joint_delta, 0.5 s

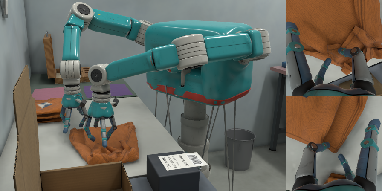R joints 105 42 -122 90 115 -50 105, 500 -196 35, -1 0 -100, 61 -79 -1, 35, tips 0 -24 123, 94 0 111, 0 24 123, -94 0 111. L joints 96 16 -94 65 -85 71 -140, 525 -1 49, 10 2 -99, -88 46 -8, 28, tips 0 21 122, 96 0 108, 0 -20 122, -95 0 110. Torso joints 386. Base. Camera 1097 796 484, -67 -69 -28, -72 70 0

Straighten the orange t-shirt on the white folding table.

R482490497491488513505501t500499500i503500497m500500500r497500497 L482465494444507502549504t500501501i500500501m500497501r498500498 B500500500
